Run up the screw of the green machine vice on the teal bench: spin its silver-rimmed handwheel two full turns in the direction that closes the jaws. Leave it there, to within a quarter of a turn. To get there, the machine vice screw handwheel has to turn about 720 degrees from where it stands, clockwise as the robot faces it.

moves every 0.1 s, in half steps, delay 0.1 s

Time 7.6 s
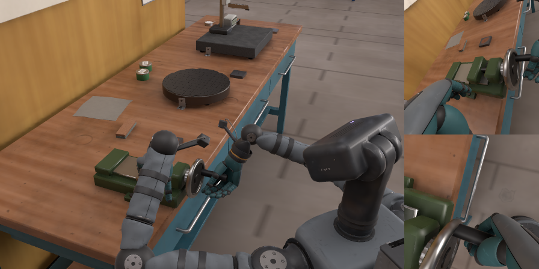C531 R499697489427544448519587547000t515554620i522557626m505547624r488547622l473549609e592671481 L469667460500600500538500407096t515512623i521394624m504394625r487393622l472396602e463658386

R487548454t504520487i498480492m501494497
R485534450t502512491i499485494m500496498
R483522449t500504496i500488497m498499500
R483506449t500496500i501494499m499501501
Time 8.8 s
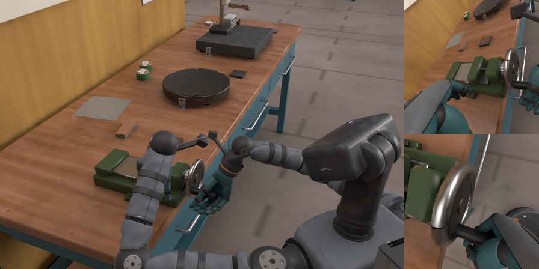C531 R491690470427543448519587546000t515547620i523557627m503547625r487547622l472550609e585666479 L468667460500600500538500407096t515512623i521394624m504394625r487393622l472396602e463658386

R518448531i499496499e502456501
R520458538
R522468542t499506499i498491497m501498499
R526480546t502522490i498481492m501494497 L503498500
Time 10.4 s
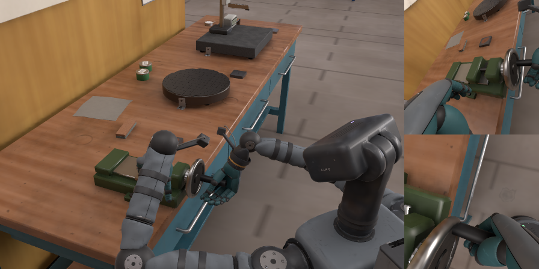C531 R497703485427544448519586547000t514556619i522555626m503547624r487547622l473549609e592673481 L469667460500600500538500407096t515512623i521394624m504394625r487393622l472396602e463658386

R487526454t504519488i498481492m501493496 L503500500
R490516462t503511493i499486495m501495498
R492506469t501504496i502488496m500497499
Rt502495500i504492499m501500501
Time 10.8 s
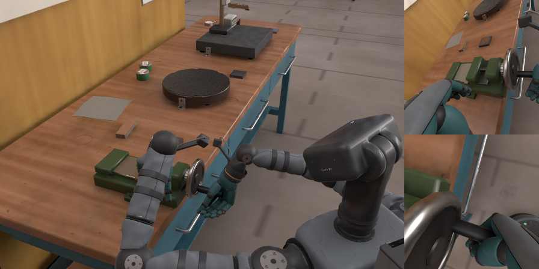C531 R494706478427544448519586547000t513555619i520557627m503547625r487547622l473549609e590674480 L469667461500600500538500407096t515512623i521394624m504394625r487393622l472396602e463658386

Rt499490501i500498500m500501501
Ri499499500
hold
R499500492t498495501i501503500m499505501r500505500l499505500
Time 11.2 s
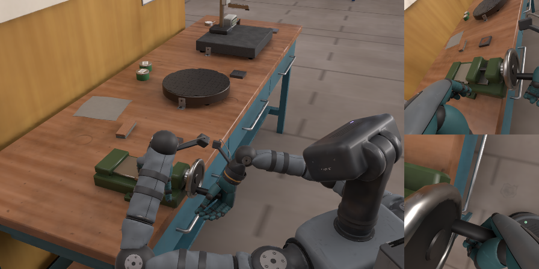C531 R494706477427544448519587546000t515549619i523554627m504544624r487547622l473549609e590675480 L469667460500600500538500407096t515512623i521394624m504394625r487393622l472396602e463658386

R504496498t498488503i501509502m498512503r499511501l498511501
R512490505t497474503i502518503m497524504r499523502l498520501
R522490505t497466502i501525502m498530503r500523501l500526500
R530494502t500475501i500520501m500518500r501521499
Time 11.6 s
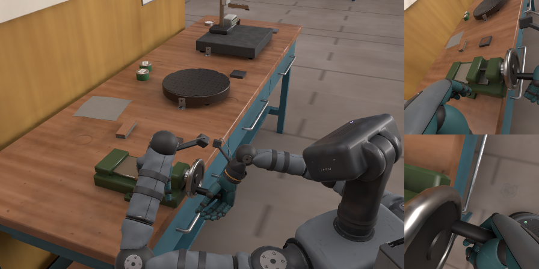C531 R495705478427544448519587546016t513532622i524566629m501560627r486563623l470563610e592674481 L468667460500600500538500407096t515512623i521394624m504394625r487393622l472396602e463658386

R545498491i498512499m502513498r501511498
R558500479t501496501i498508498l501505499 L504498498
R571500469t501500501
R582500463m501501500
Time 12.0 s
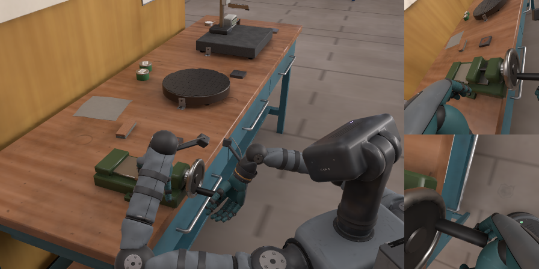C531 R505704476427544448519587546050t513514623i522580629m503578626r488578622l472579609e604676484 L469667460500600500538500407096t515512623i521394624m504394625r487393622l472396602e463658386

R585500463t501501501i499499498
R580500466i499497498
R565500471t501501501
R548500478i500498499
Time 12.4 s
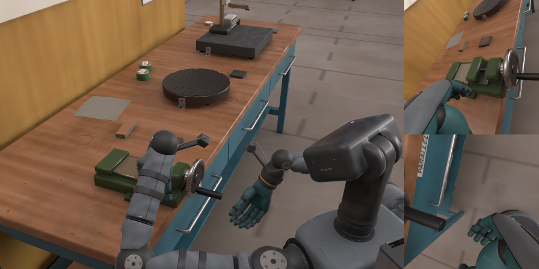C531 R521704469426544448519587546049t514515624i521579627m504578626r488578622l472580609e616677485 L469667460500600500538500407096t515512623i521394624m504394625r487393622l472396602e463658386

R526500488
hold
hold
hold
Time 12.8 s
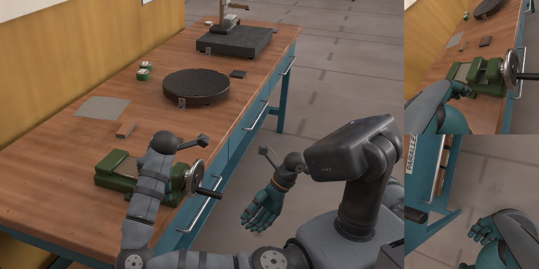C531 R527705466427544448519587546047t515515624i521578626m504578626r488578622l472580609e622678484 L469667460500600500538500407096t515512623i521394624m504394625r487393622l472396602e463658386

hold
hold
hold
hold
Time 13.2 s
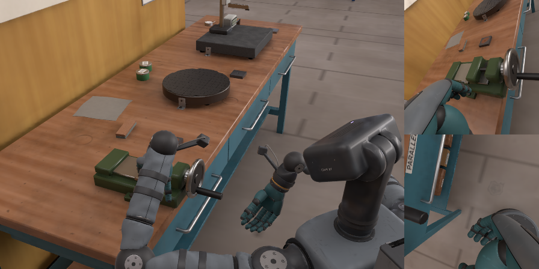C531 R527705466427544448519587546047t515515624i521578626m504578626r488578622l472580609e622678484 L469667460500600500538500407096t515512623i521394624m504394625r487393622l472396602e463658386

hold
hold
hold
hold
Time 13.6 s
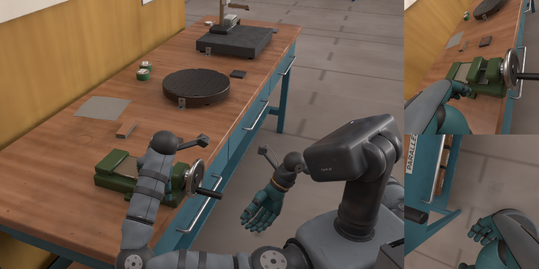C531 R527705466427544448519587546047t515515624i521578626m504578626r488578622l472580609e622678484 L469667460500600500538500407096t515512623i521394624m504394625r487393622l472396602e463658386

done
